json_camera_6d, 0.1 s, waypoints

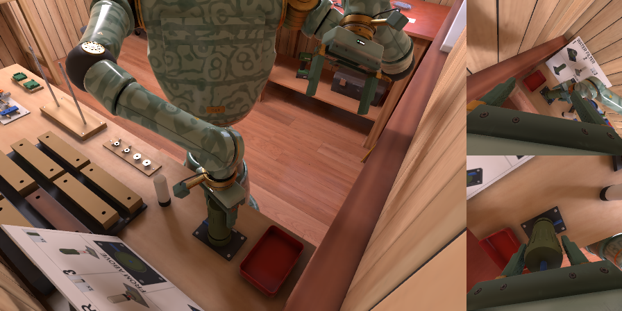R -30 132 675, -2 70 72, -65 -55 52, 67. L 203 -109 553, -26 97 -2, -93 -26 -27, 110. Base. Camera 1531, 3 -70 -71
{"right": {"position": [-0.030, 0.132, 0.675], "rotation": [-0.757, 0.457, -0.468, -0.654, -0.554, 0.516], "gripper": 0.067}, "left": {"position": [0.203, -0.109, 0.553], "rotation": [0.267, 0.050, -0.963, -0.928, -0.256, -0.270], "gripper": 0.110}, "base": [0.000, 0.000, 0.000]}

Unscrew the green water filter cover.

{"right": {"position": [-0.031, 0.132, 0.675], "rotation": [-0.904, 0.291, -0.313, -0.427, -0.654, 0.624], "gripper": 0.067}, "left": {"position": [0.203, -0.109, 0.553], "rotation": [0.266, 0.050, -0.963, -0.928, -0.256, -0.270], "gripper": 0.110}, "base": [0.000, 0.000, 0.000]}
